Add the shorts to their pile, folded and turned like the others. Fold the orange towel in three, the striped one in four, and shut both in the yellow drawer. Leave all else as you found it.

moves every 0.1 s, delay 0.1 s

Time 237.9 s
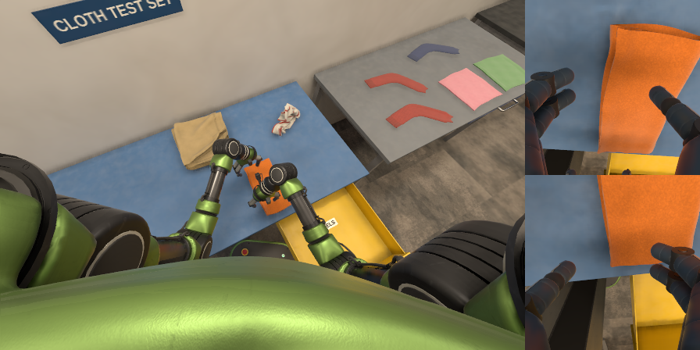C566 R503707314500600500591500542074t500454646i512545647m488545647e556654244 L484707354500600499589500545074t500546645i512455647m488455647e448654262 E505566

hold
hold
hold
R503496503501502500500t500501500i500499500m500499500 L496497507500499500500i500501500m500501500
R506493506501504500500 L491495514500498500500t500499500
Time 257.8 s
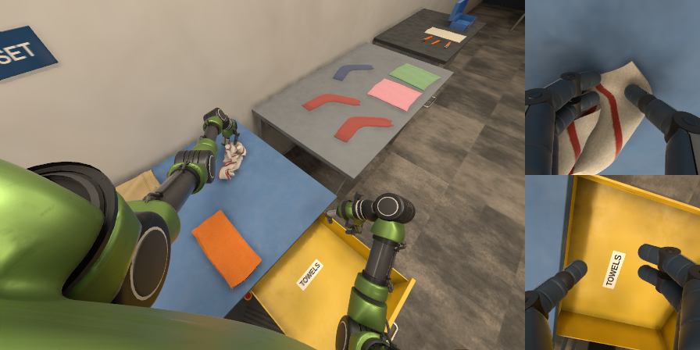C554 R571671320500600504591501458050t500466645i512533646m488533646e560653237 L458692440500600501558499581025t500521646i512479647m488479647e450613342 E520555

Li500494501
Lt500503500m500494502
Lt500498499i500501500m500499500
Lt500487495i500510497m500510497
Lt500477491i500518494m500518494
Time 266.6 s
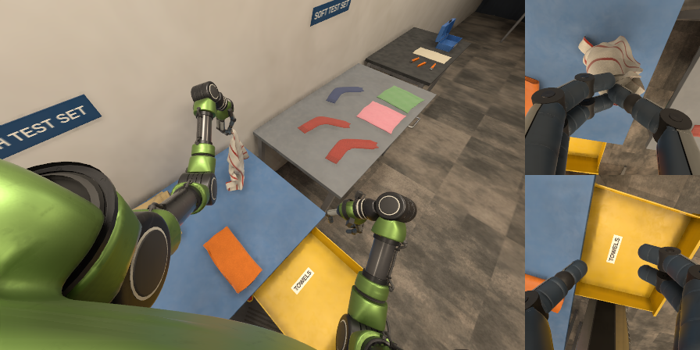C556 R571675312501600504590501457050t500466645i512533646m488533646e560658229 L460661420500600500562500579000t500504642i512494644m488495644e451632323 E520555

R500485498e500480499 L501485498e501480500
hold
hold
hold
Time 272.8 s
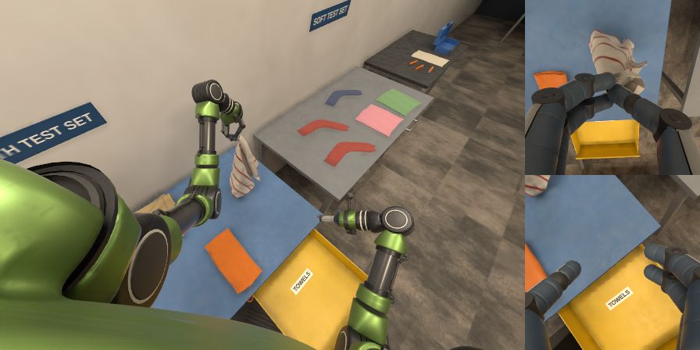C555 R564674328478583550597514520063t500459645i512539646m488540646e557656229 L472647404500600500584500555000t500504642i512494644m488495644e455636321 E520555

R495501505515488499500t500499500m500502500 L509493482500507499500
R495501505515489499500 L509493482500508499500
R495500505516489498500t500498500i500502500 L509493482499508500500
R495500505516489498500 L509493481499508500500
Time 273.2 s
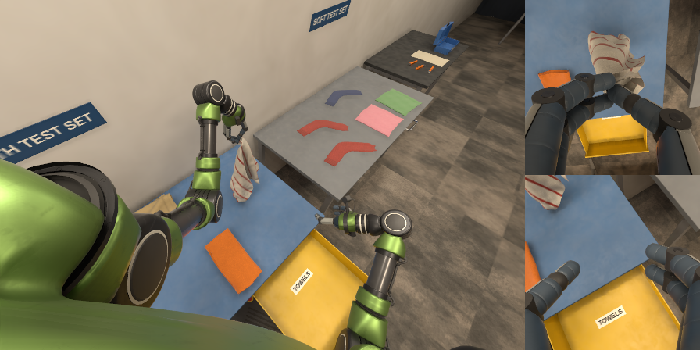C555 R562674330471574561594508534065t500458645i512540646m488541646e557656227 L475644399500600500588500547000t500504642i512494644m488495644e455638319 E520555

R495500505516488498500m500501500 L509493481499508500500
R495500505516488498500 L508494481500508500500
R495501505516489497500t500499500i500501500m500502500 L509494482500508500500
R495501505516489497500 L508494482502508498500
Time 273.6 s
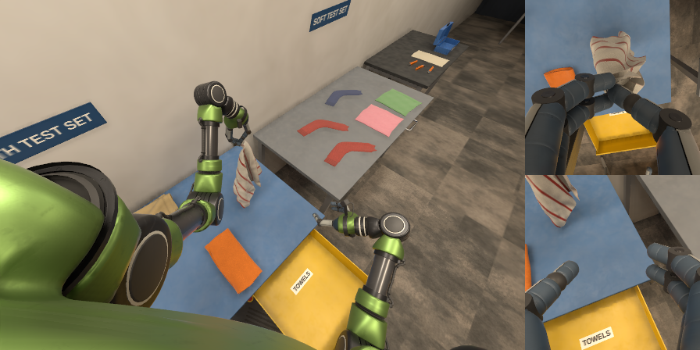C555 R560674332465563569588498547068t500457645i512542646m488542646e557656227 L478643393500600500592500539000t500504642i512494644m488495644e456639318 E520555

R495501505516489496500t500498500i500502500 L508494482504507497500
R495500505515489496500 L507495481505507496500
R495500505515489496500m500502500 L507494482505507496500
R495500505515489497500 L508495482505507496500
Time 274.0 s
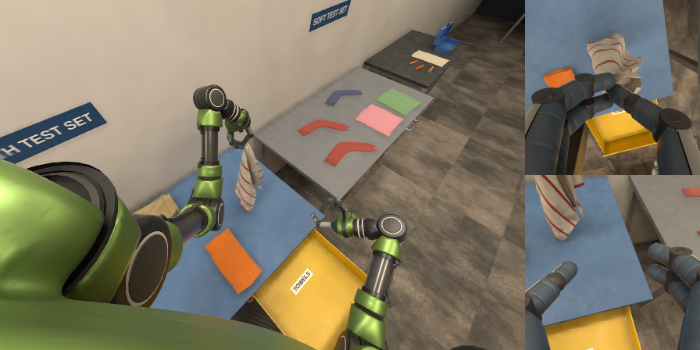C555 R558674335458552574581485556071t500455645i512543646m488543646e557656227 L480641388504600504595495532000t500504642i512494644m488495644e456642313 E520555

R495501505515489497500t500499500i500502500 L508495483505507496500
R496500505515490497500 L508496483505507496500
R496500505514490496500t500498500m500501500 L507496483504506496500
R496500504513490496500 L506496484504506496500
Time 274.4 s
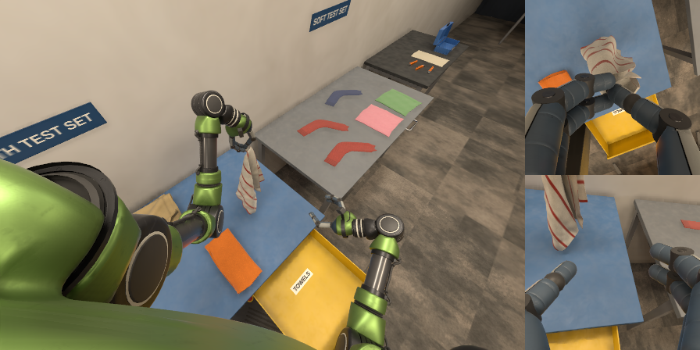C555 R557674337451541577574473562073t500455645i512545646m488544646e557656228 L483640383509599510597489524000t500504642i512494644m488495644e456644309 E520555

R496500504513490496500i500501500m500502500 L506497484503506496500
R496500504512491497500 L506497485503506497500
R496500504512491497500t500499500i500502500 L506497486503505497500
R496500504511492497500 L506497487503505497500
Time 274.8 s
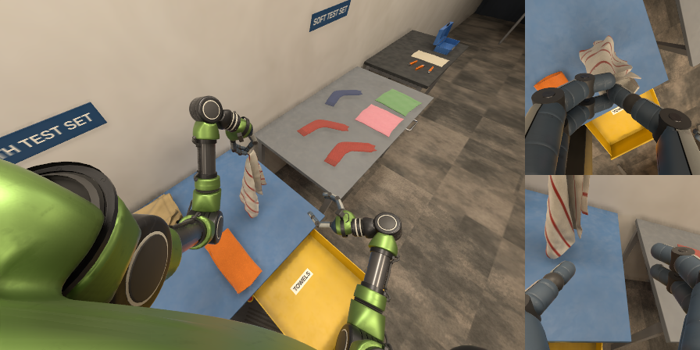C555 R555674338444532576565461565075t500453645i512545646m488546646e558656231 L485639378513598513597485517000t500504642i512494644m488495644e456646306 E520555

R497500504511492497500t500498500m500502500 L506497487503505497500
R497500503510492497500 L505498487502505498500
R497500503509493497500i500502500 L505499488502504498500
R497500503508493498500 L504499489502504498500
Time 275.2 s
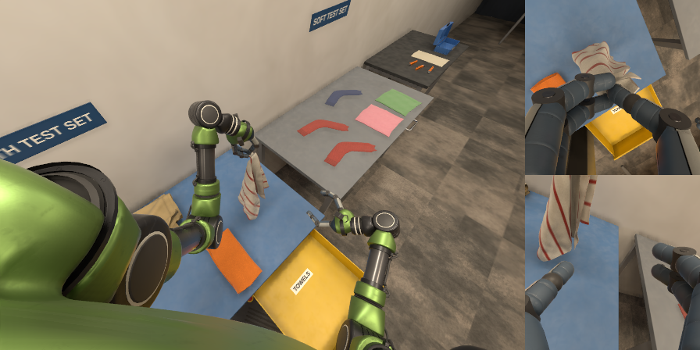C555 R554674340438526574558451565078t500452645i512547646m488547646e560655233 L487638375517598515598482511000t500504642i512494644m488495644e455647303 E520555

R497500503507494498500 L504499490502503498500
R498500501505496499500
R499500500503498499500
L500499498500501500500
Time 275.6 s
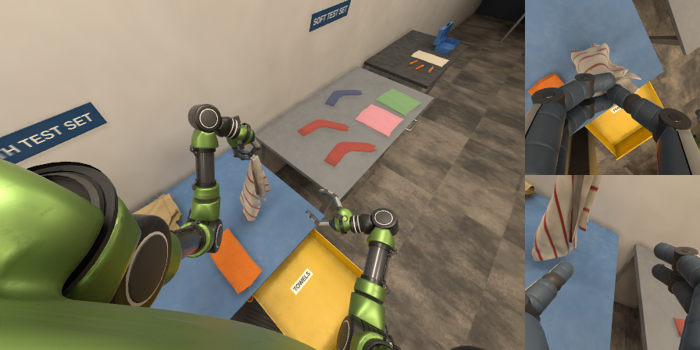C555 R553674341435522572554446565079t500452645i512548646m488547646e560655234 L488638373519597516598480509000t500504642i512494644m488495644e455648301 E520555

hold
R500499499 L500499499
hold
hold
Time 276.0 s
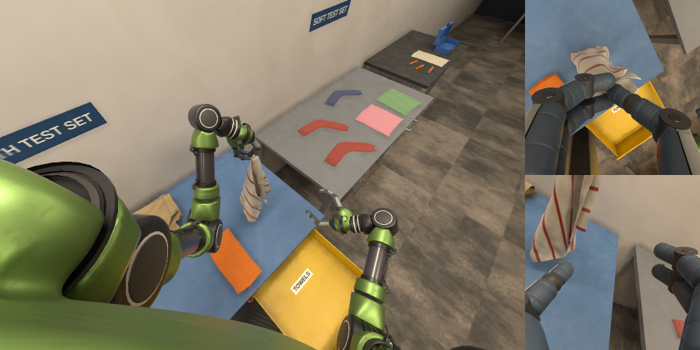C555 R553674341435522572554446565079t500452645i512548646m488547646e560655235 L488638373519597516598480508000t500504642i512494644m488495644e455648301 E520555

hold
R501498498
hold
hold
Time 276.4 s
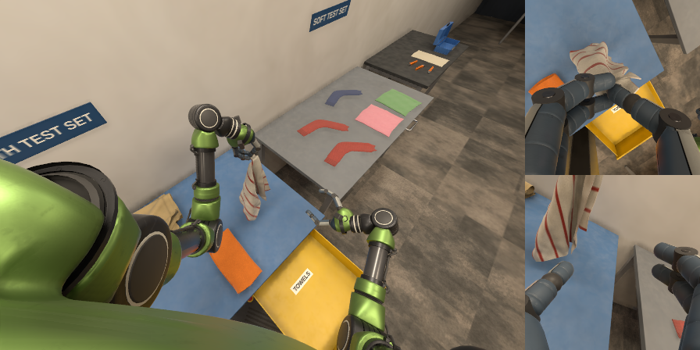C555 R553674341435522572554446565079t500452645i512548646m488547646e560655235 L488638373519597516598480508000t500504642i512494644m488495644e455648301 E520555

hold
hold
hold
hold
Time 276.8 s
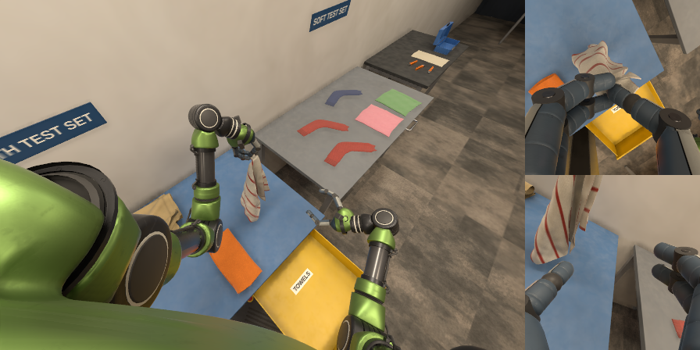C555 R553674341435522572554446565079t500452645i512548646m488547646e560655235 L488638373519597516598480508000t500504642i512494644m488495644e455648301 E520555

hold
hold
hold
hold
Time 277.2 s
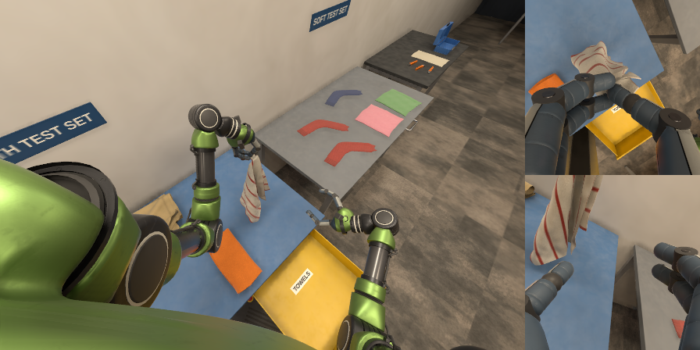C555 R553674341435522572554446565079t500452645i512548646m488547646e560655235 L488638373519597516598480508000t500504642i512494644m488495644e455648301 E520555

hold
hold
hold
hold
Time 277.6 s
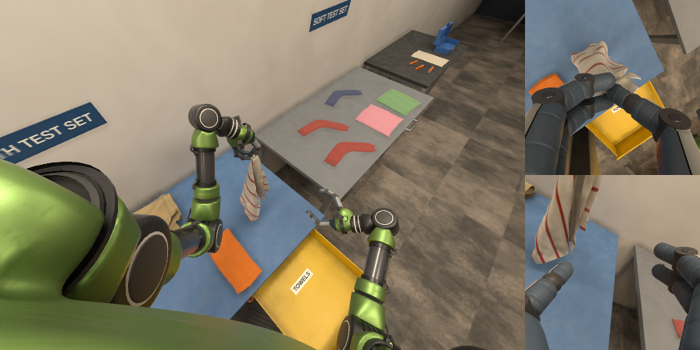C555 R553674341435522572554446565079t500452645i512548646m488547646e560655235 L488638373519597516598480508000t500504642i512494644m488495644e455648301 E520555

hold
hold
hold
hold
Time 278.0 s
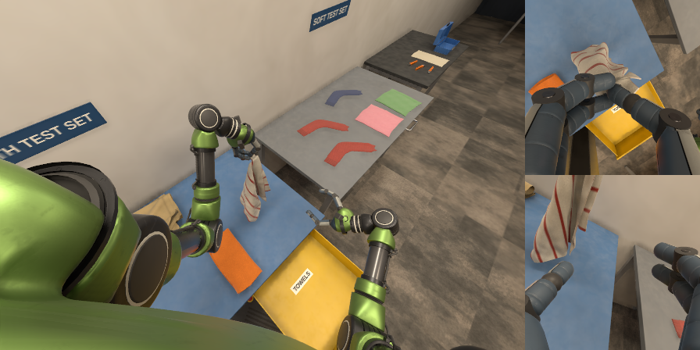C555 R553674341435522572554446565079t500452645i512548646m488547646e560655235 L488638373519597516598480508000t500504642i512494644m488495644e455648301 E520555

hold
hold
hold
hold
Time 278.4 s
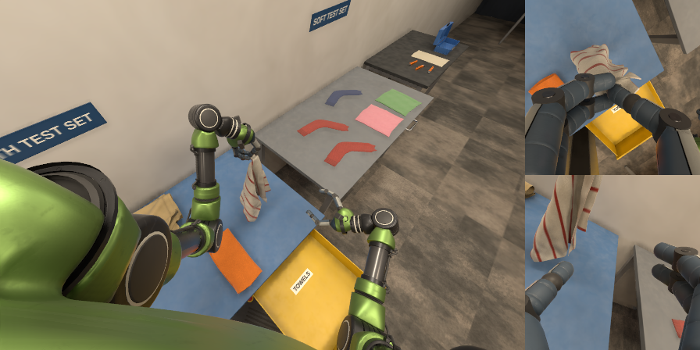C555 R553674341435522572554446565079t500452645i512548646m488547646e560655235 L488638373519597516598480508000t500504642i512494644m488495644e455648301 E520555

hold
hold
hold
hold
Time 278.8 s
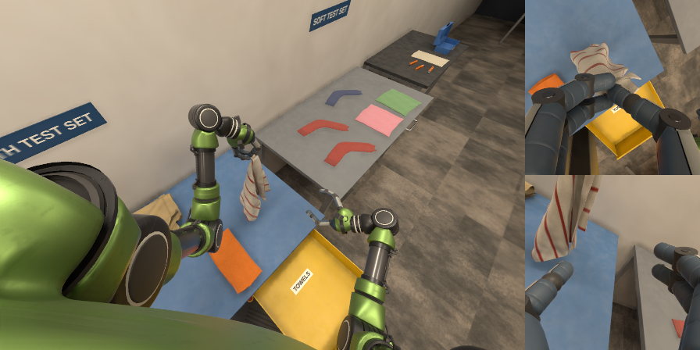C555 R553674341435522572554446565079t500452645i512548646m488547646e560655235 L488638373519597516598480508000t500504642i512494644m488495644e455648301 E520555

hold
hold
hold
hold
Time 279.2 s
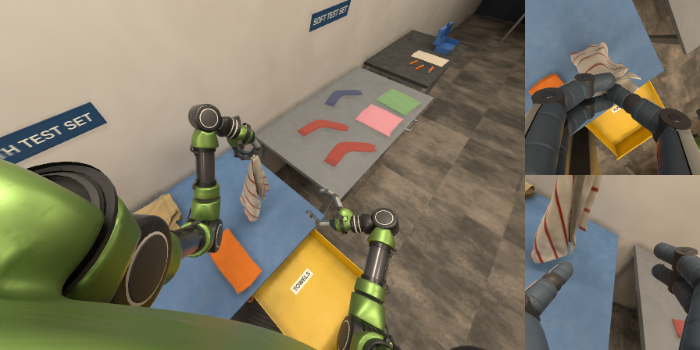C555 R553674341435522572554446565079t500452645i512548646m488547646e560655235 L488638373519597516598480508000t500504642i512494644m488495644e455648301 E520555

hold
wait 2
R497501501i500499500m500499500
R494502503499500500500t500502500
R491503505497499501500t500501500i500498500
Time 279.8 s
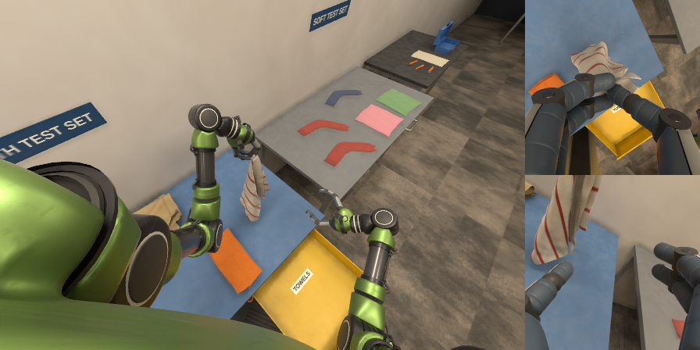C555 R553674341435522572554446565078t500452645i512548646m488547646e560655235 L488638373519597516598480508000t500504642i512494644m488495644e455648301 E520555

R489503506495498501500i500499500
R488504508494497502500t500506500i500496500m500495500
R487504509493497502500t500503500m500497500
R486505509492497502500t500508500i500493500m500494500
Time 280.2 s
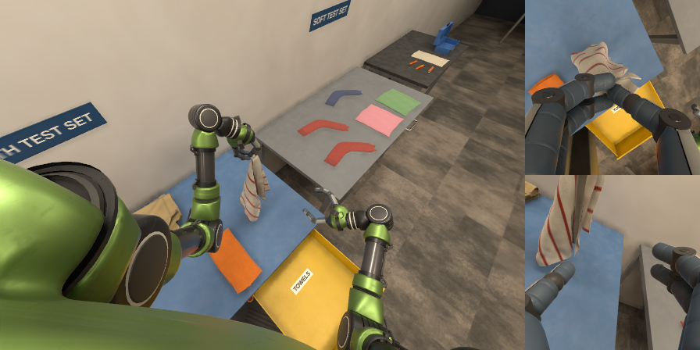C555 R549676344432525569553451569071t500456645i512545646m488544646e561655238 L488638373519597516598480508000t500504642i512494644m488495644e455648301 E520555

R485505510492497502500t500500501i500498500m500499500
R484506510492496502500
R483506511492496502500t500499500i500500501m500499500
R483506512491496502500
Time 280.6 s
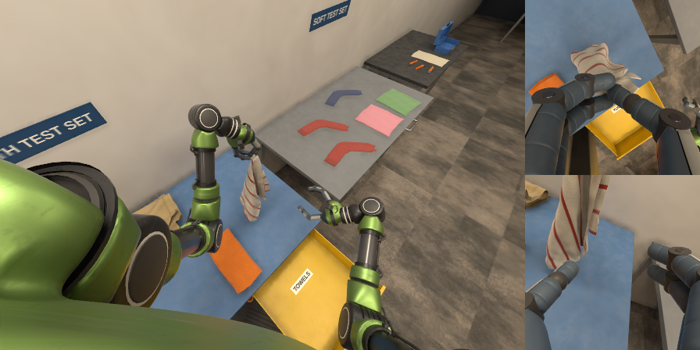C555 R544678347429530564551459576069t500457646i512542646m488542646e563654244 L488638373519597516598480508000t500504642i512494644m488495644e455648301 E520555

R483507512491497502500t500500499i500499500m500499500
R483507512491497502500t500505499i500495499m500495500
R482507512491497502500t500502500i500497499m500498500
R482507512491496502500t500508500i500495500m500494500
